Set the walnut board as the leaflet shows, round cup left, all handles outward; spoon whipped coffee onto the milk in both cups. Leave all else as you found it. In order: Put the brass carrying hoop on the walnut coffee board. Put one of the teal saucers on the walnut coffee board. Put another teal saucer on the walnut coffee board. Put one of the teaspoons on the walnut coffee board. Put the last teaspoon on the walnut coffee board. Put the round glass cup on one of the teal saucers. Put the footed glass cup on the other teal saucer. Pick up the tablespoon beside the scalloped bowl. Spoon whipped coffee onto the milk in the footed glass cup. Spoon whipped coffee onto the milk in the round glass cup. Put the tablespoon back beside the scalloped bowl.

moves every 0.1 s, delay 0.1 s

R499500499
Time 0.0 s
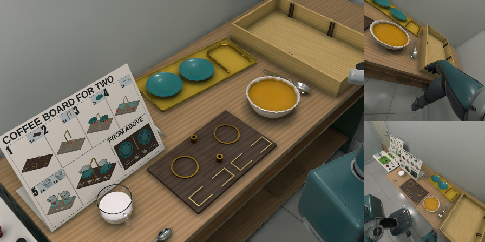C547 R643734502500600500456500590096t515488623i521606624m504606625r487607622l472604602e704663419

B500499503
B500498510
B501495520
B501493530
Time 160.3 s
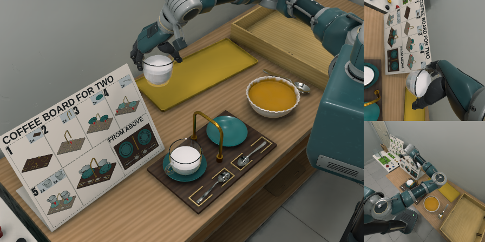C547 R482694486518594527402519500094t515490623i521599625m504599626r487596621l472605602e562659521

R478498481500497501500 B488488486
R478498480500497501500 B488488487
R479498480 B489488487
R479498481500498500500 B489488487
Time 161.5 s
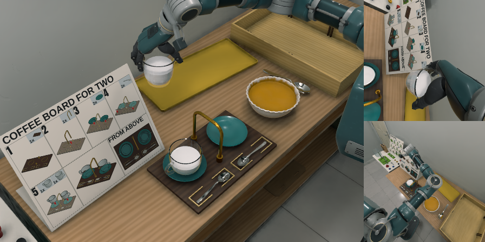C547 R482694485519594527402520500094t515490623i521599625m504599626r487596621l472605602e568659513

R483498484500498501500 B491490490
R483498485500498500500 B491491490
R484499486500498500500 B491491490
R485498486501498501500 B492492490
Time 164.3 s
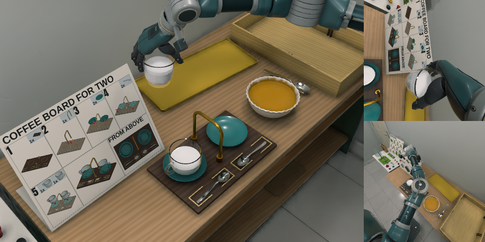C547 R483694485519594528402519500094t515490624i521599625m504599626r487596621l472605602e577654492

R509503501500504500500e504499507
R518509504500509500500e509498517
R528515509500514500500e514502526
R533519512500516500500e516507528
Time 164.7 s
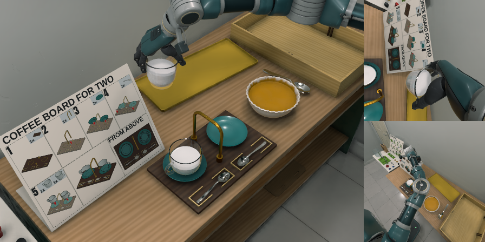C547 R485696486520594527402519506094t515490624i521599625m504599626r487596621l472605602e579653496

R537523513500518499500e517510527
R538525513500519499500e519511526
R537525512499520499500e518512523
R534524510499520499500e515510518
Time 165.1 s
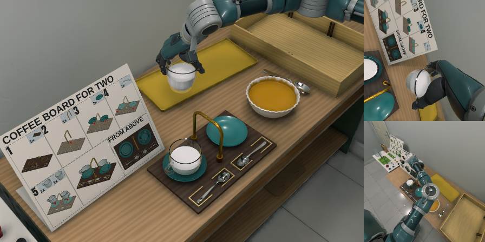C547 R500706491526594521406519530094t515490624i521599625m504599626r487596621l472605602e587656508

R530522507500519499500
R526519504500519499500
R522517501500519499500
R519516499500520499500
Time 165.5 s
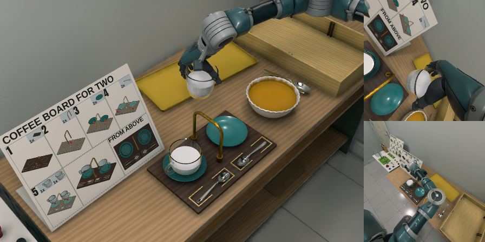C547 R513716495531594513418519554094t515490624i521599625m504599626r487596621l472605602e593661514

R517515497500520499500
R515514496500519499500
R514514495500519499500
R514513495500519499500
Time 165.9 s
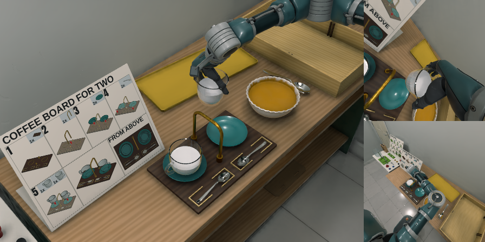C547 R520723494533594503437520575094t515490624i521599625m504599626r487596621l472605602e593666515

R513513494500519499500e498509496
R512513493500519500500e497510495
R512514493500519500500e496512494
R512516493500519499500e497513494
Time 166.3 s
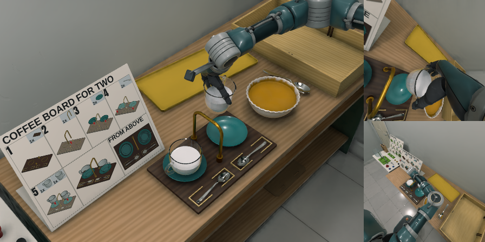C547 R526729492532594494459520589094t515490624i521599625m504599626r487596621l472605602e593670513

R511517492500519499500e496508494
R511519492500519499500e497505495
R510520493500518499500e497509494
R508522494500515499500e499513494
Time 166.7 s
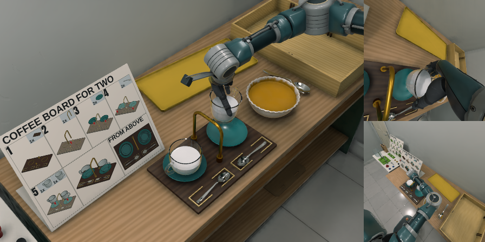C547 R530736489530594485485520597094t515490624i521599625m504599626r487596621l472605602e592674512

R506521495500510500500e498514494
R503517496500505500500e498509495
R501509498e499505497
R500502499
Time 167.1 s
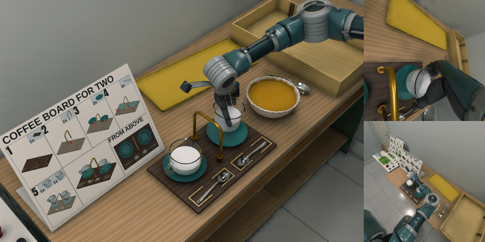C547 R532745487527594480501520598093t515490624i521599625m504599626r487596621l472605602e592679510

hold
hold
hold
hold
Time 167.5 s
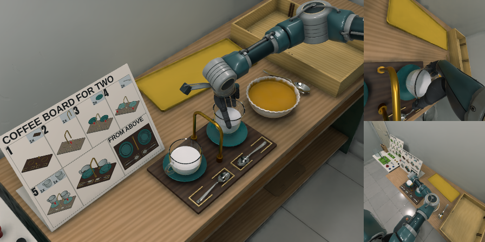C547 R532746487527594480501520598094t515490624i521599625m504599626r487596621l472605602e592680510

hold
hold
R501499498
R502498498
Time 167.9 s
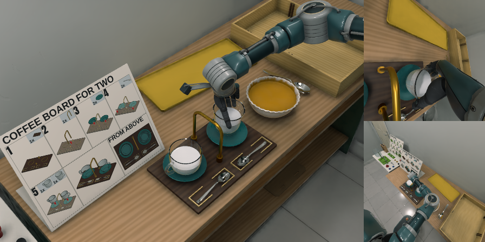C547 R532746487527594480501520598094t515490624i521599625m504599626r487596621l472605602e592680510

R502498498
hold
hold
R500505498
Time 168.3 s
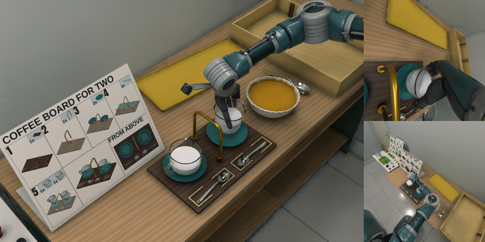C547 R533746487527594480501520598094t515490624i521599625m504599626r487596621l472605602e592680510

R500511497
R501513497
R501509498501501500500
R500504499
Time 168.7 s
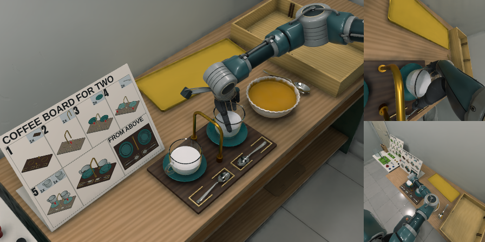C547 R533750486527594480501520598094t515490624i521599625m504599626r487596621l472605602e592682509

hold
hold
R501502499t500513503i500490502m500495501
Rt500504501i500497501m500498500
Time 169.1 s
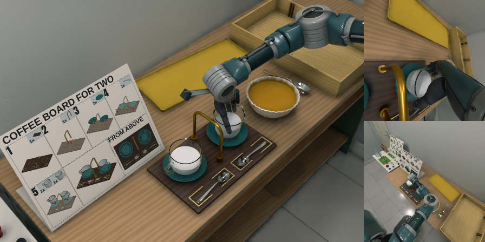C547 R533751486527594481502520598094t514490623i521599625m504598626r487596621l472605602e592682508

Rt501500500i500501500m500501500r500501500
Rt501500500i500502500m500502500r500502500l500502499
Rt501500500i500502500m500503500r500503500l500503498
Rt500499500m500503500r500503500l500503498
